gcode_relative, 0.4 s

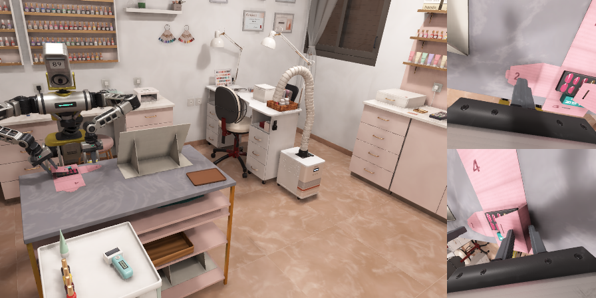R 395 -130 40, -2 44 -90, 4 -89 -44, 30. L 389 89 47, 0 0 -100, 5 -100 0, 0. Base. Camera 2180 -104 898, -78 47 -41, 49 87 6

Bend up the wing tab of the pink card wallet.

T1 G91 G1 X0.0 Y0.0 Z0.0 A0.0 B0.0 C0.0 S29.6
T2 G91 G1 X-6.8 Y44.4 Z-19.8 A11.0 B0.3 C0.0 S0.1
